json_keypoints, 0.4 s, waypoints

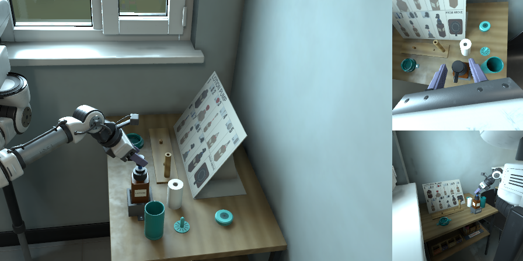R 620 -90 218, 58 25 -77, 39 -92 0, 52. Base. Camera 630 -1057 1034, 13 80 -59, 99 -10 8
{"arm": {"points": [550.3, -120.2, 311.1, 605.8, -57.1, 218.2, 634.3, -123.6, 218.2]}, "base": [0.0, 0.0, 0.000]}

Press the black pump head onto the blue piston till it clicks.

{"arm": {"points": [551.7, -114.6, 383.9, 594.2, -52.5, 282.1, 625.8, -126.5, 281.9]}, "base": [-0.2, -0.5, 0.000]}
